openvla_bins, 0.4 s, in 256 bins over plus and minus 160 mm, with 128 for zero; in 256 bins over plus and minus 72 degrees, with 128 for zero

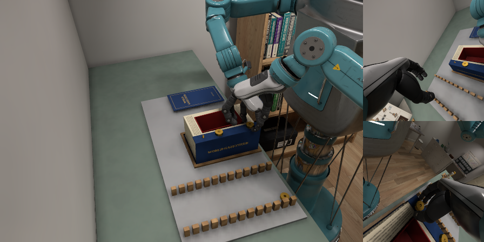R 227 6 946, 5 77 64, 54 52 -67, 35, tips 15 22 124, 24 72 126, 6 72 125. L 157 -5 679, 5 77 64, 99 6 -16, 46, tips 15 -16 124, 24 -77 125, 7 -77 125. Base. Camera 748, -5 -77 -64

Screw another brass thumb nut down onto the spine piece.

128 128 128 124 75 83 92 128 128 128 128 128 128 128 128 128 128 128 128 128 128 128 121 128 128 128 128 128 128 128 128 128 128 128 128
